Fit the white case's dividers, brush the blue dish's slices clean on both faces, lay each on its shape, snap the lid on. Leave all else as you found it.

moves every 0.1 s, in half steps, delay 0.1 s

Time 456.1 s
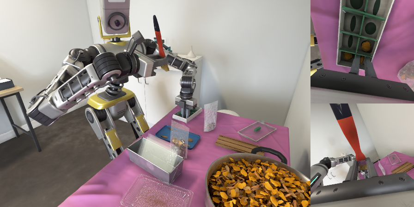C525 R504531410570507571567526430025e405564385 L536629474500600500576500435015e551573544

hold
hold
L500484500
L500468500500504500500
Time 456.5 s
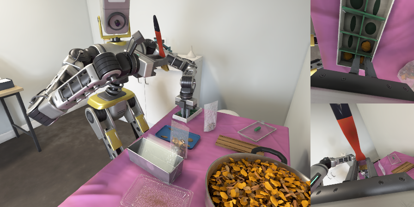C525 R504531410570508571567526430025e405564385 L536628474500600500576500435015e551573544

L501454498500524500500
L501448496499548502500
L498444489499572502500e516466487
L498444482499588502523e515464477
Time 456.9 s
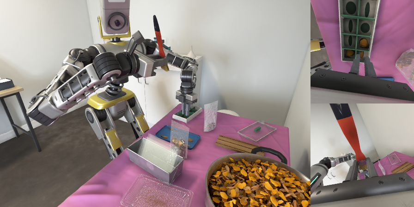C525 R504531410570507571567526430025e405564385 L536618473499600499557500418015e554567543

L498448470498594503500e513470466
L498456463498596503500e510476459
R500500500 L497462457499596502500e507478452
L496468452497596501500
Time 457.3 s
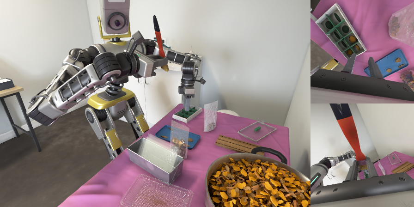C525 R504531410570508571567526430025e405564385 L535607466497600499488499401038e556561534

L496474447497596501500
L497480443497596501500
L495486442496596502500
L495494442494596501500
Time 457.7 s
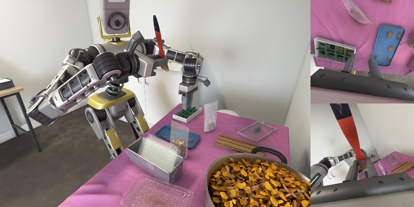C525 R504531410570508571567526430025e405564385 L534602454496600500425497434038e555558521

L498500441496596499500
L498504441496596499500
L495510442496596499500e484486449
L496516445495596497500e482486450
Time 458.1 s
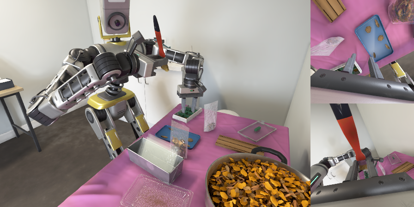C525 R504531410570508571567526430025e405564385 L534602441495600500400495501038e552556509

L497524446495598497500
L499532451497598498500
L497540457497596498500
L498546463497596498500
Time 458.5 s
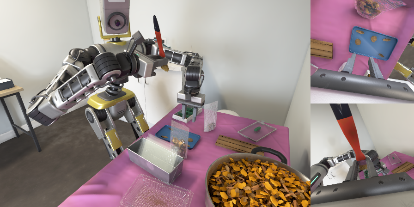C525 R504531410570508571567526430025e405564385 L533608430497600501427498568038e547556499

L499550473497596498500
L499552483497590498500
L501544491499566497500
L501532496499540497500e494504494
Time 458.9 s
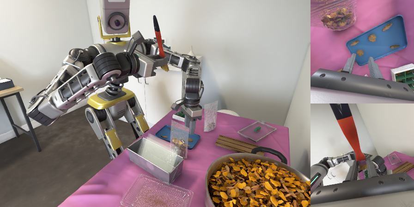C525 R504531410570508571567526430025e405564385 L533619424499600500486499599038e543559495

L500518500498520499500
hold
hold
hold
